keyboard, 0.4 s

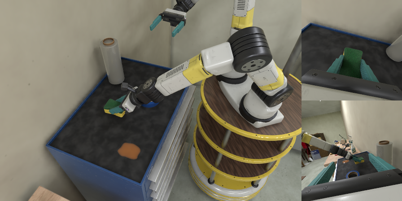R 30 553 971, -52 13 -84, -85 -1 53, 110. L -199 757 674, -70 65 29, 38 -1 93, 53. Camera 819, -4 73 68, 100 5 0

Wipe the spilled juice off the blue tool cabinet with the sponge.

L> d20 f1 s74 q15 x1
